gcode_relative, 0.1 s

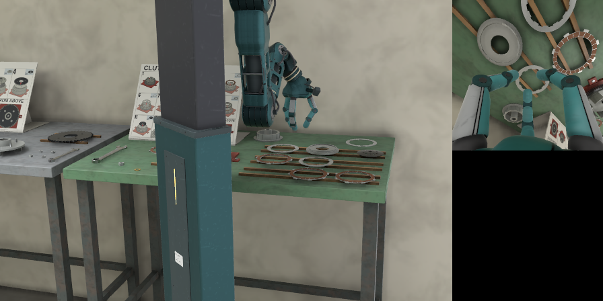R 366 153 951, 0 -1 -100, -89 45 0, 38, tips 0 -27 152, 23 14 153, -23 14 153. Base. Camera -885 -1396 1404, 51 82 -26, 84 -54 -3

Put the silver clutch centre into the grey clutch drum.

G91 G1 X5.0 Y26.6 Z-0.5 A0.0 B0.0 C2.5 S37.7
